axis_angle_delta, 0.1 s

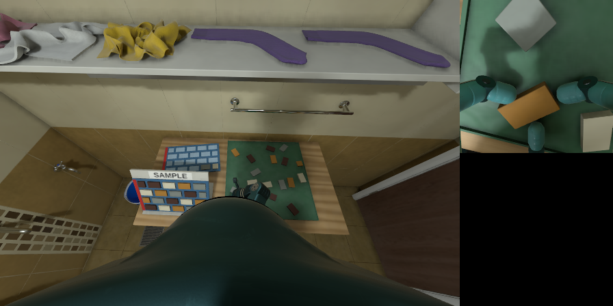R 320 -57 12, 0 -1 -100, -18 -98 1, 47, tips 0 -32 137, 28 16 137, -27 16 136. Base. Head 0 57. Camera 100 0 863, 54 0 -84, 0 -100 0

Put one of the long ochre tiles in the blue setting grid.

position: 0.0 0.0 -0.2; rotation: -0.24 -0.97 0.00 0.1; gripper: 4.7; thumb: 0.0 0.0 0.0; index: 0.0 0.0 0.0; middle: 0.0 0.0 0.0
base: 0.0 0.0 0.0
head: 0.2 0.0
